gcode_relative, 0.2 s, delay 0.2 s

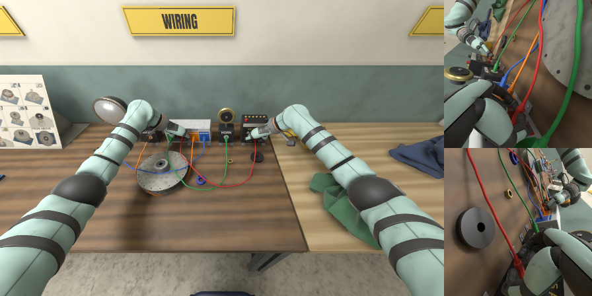R 687 -142 30, 41 1 -91, -1 100 0, 11, tips 14 22 90, 14 57 92, 5 36 63. L 700 177 28, 37 -1 -93, 3 100 0, 0, tips 17 -32 89, 16 -49 92, 5 -38 53. Base. Head 0 31. Camera 200 0 466, 71 0 -70, 0 -100 0

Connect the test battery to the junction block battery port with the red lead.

T1 G91 G1 X-0.5 Y0.1 Z0.4 A0.1 B0.2 C0.3 S11.6
